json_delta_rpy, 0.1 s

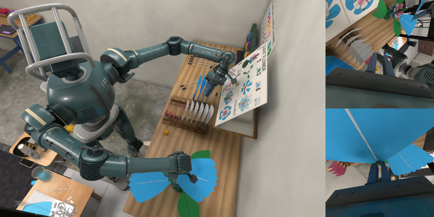R 512 -11 1034, -33 10 -94, 15 -98 -15, 9. L 481 387 1142, -16 -57 -81, -42 -70 58, 17. Base. Camera 665 -245 1877, -35 47 -81, 83 56 -3

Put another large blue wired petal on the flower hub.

{"right": {"position": {"x": 9.3, "y": -8.7, "z": -9.9}, "rotation": {"roll": -0.7, "pitch": 0.8, "yaw": -7.6}, "grip": 0.00}, "left": {"position": {"x": -9.0, "y": 22.2, "z": -8.2}, "rotation": {"roll": 1.9, "pitch": -2.6, "yaw": -3.6}}}
